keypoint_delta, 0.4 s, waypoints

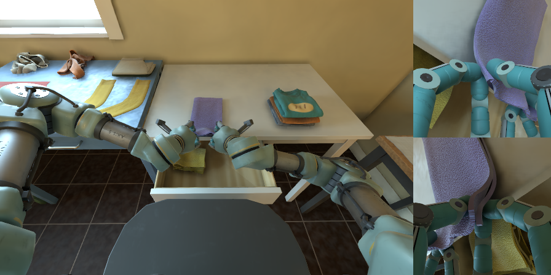R 42 472 427, -23 58 78, 17 82 -55, 5, tips 0 -15 146, 6 4 143, -7 6 143. L -54 470 427, 25 57 78, 16 -82 55, 3, tips 0 14 145, 6 -5 143, -5 -6 142. Base. Head 0 49. Camera 1296, 0 75 66, 100 0 0

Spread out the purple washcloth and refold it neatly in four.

R502455508500503497498495503t500512494i491494495m509493494 L499456508499503497500495502t500491495i491506494m506506496 B500500500 E499500
